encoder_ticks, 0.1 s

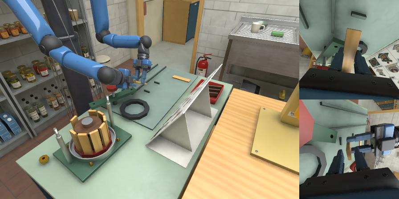R joints -27 27 56 57 -83 -14, 455 187 937, -34 76 -56, -37 44 82, 30. L joints 24 -10 108 34 -88 -86, 432 239 908, 37 -44 -82, 87 48 13, 31. Torso joints 781. Base. Camera 1174 -204 1420, -66 45 -60, 57 82 -1
1737,2354,2684,2692,1100,1894,30,2324,1937,3277,2432,1049,1072,31,781,0,0,2048

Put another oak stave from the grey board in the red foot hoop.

1736,2355,2684,2692,1100,1895,7,2325,1937,3277,2432,1049,1072,20,781,0,0,2048
